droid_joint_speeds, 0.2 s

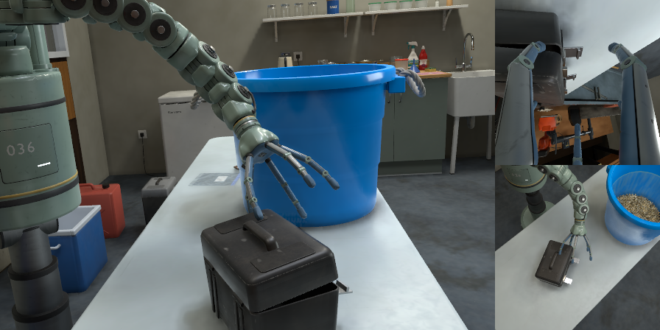R joints -8 32 -28 10 -66 17 90, 610 361 192, 70 -8 -71, 68 39 63, 182, tips 0 -102 191, 95 -31 192, 59 81 191, -59 81 192, -95 -31 191. Torso joints 343. Camera 1245 -320 531, -73 64 -25, 67 74 -7

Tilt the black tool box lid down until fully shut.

[-0.14, -0.06, 0.13, 0.04, 0.34, -0.14, -0.39, 0.00, 0.000, 0.000, 0.000, 0.000, 0.000, 0.000, 0.000, 0.000, 0.000, 0.000, 0.000, 0.000, 0.000, 0.000, 0.000, 0.000]
